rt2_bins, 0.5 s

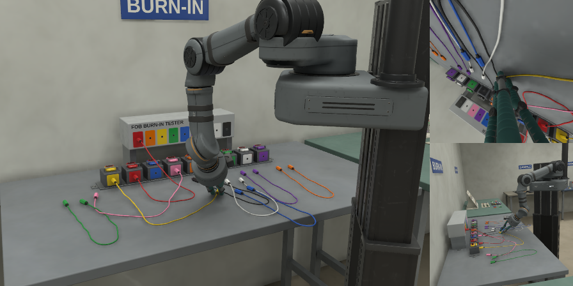R 354 -278 20, 1 -72 -69, 0 69 -72, 17. Base. Camera 113 973 526, 19 -95 -26, -98 -20 0

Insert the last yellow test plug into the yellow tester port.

0 128 128 125 128 128 128 254 128 128 128
